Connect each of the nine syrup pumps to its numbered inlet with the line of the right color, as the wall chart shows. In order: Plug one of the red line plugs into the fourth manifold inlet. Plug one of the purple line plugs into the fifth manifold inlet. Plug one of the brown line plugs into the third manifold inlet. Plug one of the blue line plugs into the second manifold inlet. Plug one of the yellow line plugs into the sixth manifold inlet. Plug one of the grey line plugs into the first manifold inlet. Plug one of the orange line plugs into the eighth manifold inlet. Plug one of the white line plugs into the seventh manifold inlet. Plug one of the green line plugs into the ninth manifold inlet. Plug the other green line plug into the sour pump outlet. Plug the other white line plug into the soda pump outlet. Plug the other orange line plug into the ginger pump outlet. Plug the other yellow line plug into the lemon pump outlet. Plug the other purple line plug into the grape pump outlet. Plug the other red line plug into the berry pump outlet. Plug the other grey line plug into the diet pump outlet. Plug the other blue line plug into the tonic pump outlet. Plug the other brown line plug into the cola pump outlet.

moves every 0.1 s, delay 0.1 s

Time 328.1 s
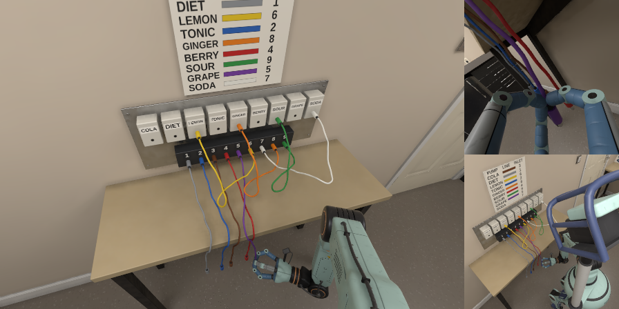C543 R521732333406501533516590542000t500500631i511509631m492505631e576645326

hold
hold
R513494497498500497500
R526487493496501494500
R535478489493501491500
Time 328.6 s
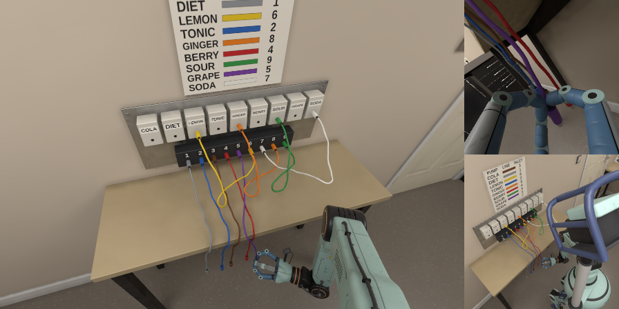C543 R525730332406505533519590540000t500500631i511509631m492505631e582639326

R536469484490501488500
R531460479488502485500
R521455475489501483500
R513451476492496482500
R511446479496491481500
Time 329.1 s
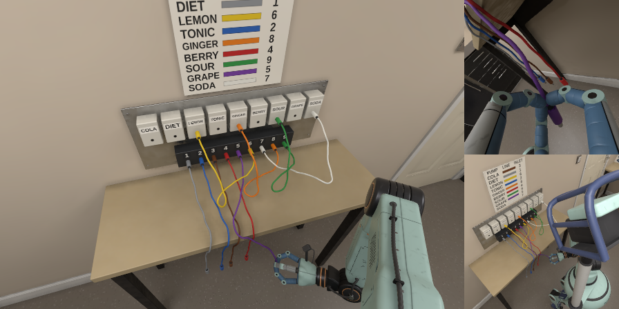C543 R540712322412535533544587522000t500500631i511509631m492505631e598600325

R510446484503486482500
R510445488507482481500
R511448492510479481500
R512451496513477480500
R514454499515476480500
